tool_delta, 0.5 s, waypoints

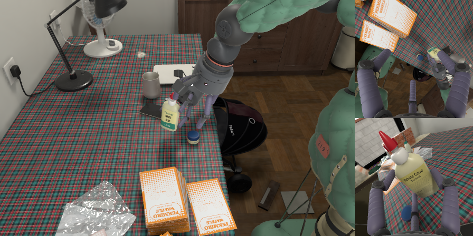R -19 609 747, -49 16 -85, -87 -14 47, 81. L 38 450 575, -29 95 15, -88 -32 36, 102. Camera 722, -1 64 77, 100 1 0

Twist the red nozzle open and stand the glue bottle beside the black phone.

R459529481472499521494 L513495496500500500500
